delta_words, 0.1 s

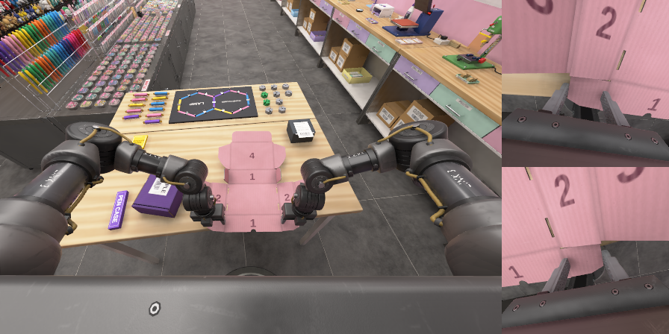R 163 699 243, -7 100 0, 100 7 2, 60. L -144 699 239, 7 100 0, 100 -7 1, 60. Base. Head 0 54. Camera 714, 0 81 59, 100 0 0

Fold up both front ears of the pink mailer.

R left 2 up 6 tipleft 1 close 1 L right 3 up 6 tipaway 0 close 1 B500500500
